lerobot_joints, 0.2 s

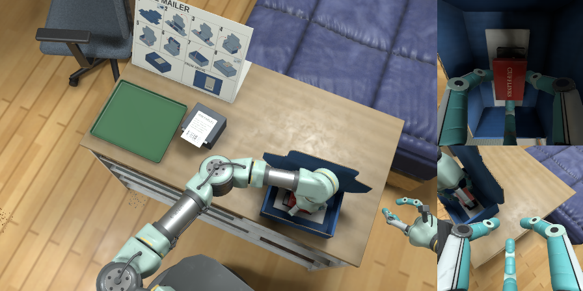R joints 81 46 -69 66 -90 84 -137, 653 -249 923, 28 67 -69, 67 -65 -36, 40, tips 0 -28 147, 24 14 147, -24 14 147. L joints 80 3 -81 70 115 -116 -29, 552 -32 790, 0 0 -100, 67 74 0, 55, tips 0 34 146, 32 -18 146, -30 -18 146. Torso joints 249. Base. Camera 186 29 2052, 27 21 -94, 61 -79 0
{"right_j1.pos": 81.3, "right_j2.pos": 46.1, "right_j3.pos": -68.9, "right_j4.pos": 65.9, "right_j5.pos": -90.0, "right_j6.pos": 83.7, "right_j7.pos": -137.3, "right_grip.pos": 28, "right_thumb_x.pos": 0.0, "right_thumb_y.pos": -28.2, "right_thumb_z.pos": 146.7, "right_index_x.pos": 24.0, "right_index_y.pos": 13.8, "right_index_z.pos": 146.9, "right_middle_x.pos": -24.1, "right_middle_y.pos": 13.9, "right_middle_z.pos": 146.6, "left_j1.pos": 79.8, "left_j2.pos": 3.3, "left_j3.pos": -80.6, "left_j4.pos": 69.6, "left_j5.pos": 115.5, "left_j6.pos": -115.8, "left_j7.pos": -28.6, "left_grip.pos": 38, "left_thumb_x.pos": 0.0, "left_thumb_y.pos": 34.2, "left_thumb_z.pos": 146.1, "left_index_x.pos": 31.6, "left_index_y.pos": -17.8, "left_index_z.pos": 146.1, "left_middle_x.pos": -30.4, "left_middle_y.pos": -17.9, "left_middle_z.pos": 145.8, "t1.pos": 249.1, "forward.pos": 0.0, "left.pos": 0.0, "turn_left.pos": 0.0}

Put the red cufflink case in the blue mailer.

{"right_j1.pos": 81.3, "right_j2.pos": 46.1, "right_j3.pos": -68.9, "right_j4.pos": 65.9, "right_j5.pos": -90.0, "right_j6.pos": 83.7, "right_j7.pos": -137.3, "right_grip.pos": 28, "right_thumb_x.pos": 0.0, "right_thumb_y.pos": -28.3, "right_thumb_z.pos": 146.7, "right_index_x.pos": 23.7, "right_index_y.pos": 13.5, "right_index_z.pos": 146.8, "right_middle_x.pos": -23.7, "right_middle_y.pos": 13.5, "right_middle_z.pos": 146.6, "left_j1.pos": 79.7, "left_j2.pos": 3.4, "left_j3.pos": -80.6, "left_j4.pos": 69.7, "left_j5.pos": 115.4, "left_j6.pos": -115.7, "left_j7.pos": -28.5, "left_grip.pos": 28, "left_thumb_x.pos": 0.0, "left_thumb_y.pos": 27.2, "left_thumb_z.pos": 144.4, "left_index_x.pos": 22.5, "left_index_y.pos": -11.5, "left_index_z.pos": 143.6, "left_middle_x.pos": -22.2, "left_middle_y.pos": -12.9, "left_middle_z.pos": 143.8, "t1.pos": 249.1, "forward.pos": 0.1, "left.pos": 0.0, "turn_left.pos": 0.0}
